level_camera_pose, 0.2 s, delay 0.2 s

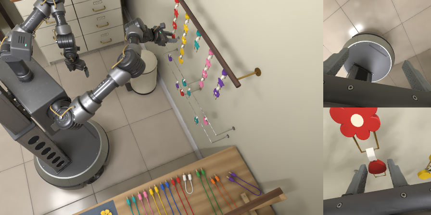R 110 1091 1036, 81 47 35, 40 0 -92, 42. L -469 1340 956, 0 100 0, 93 0 -36, 110. Base. Camera 2085, 4 88 47, 100 -4 0
R527773509581547535540500408042 L383835489500600500593500464110 B500500500

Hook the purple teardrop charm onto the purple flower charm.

R522781503581547535540500408046
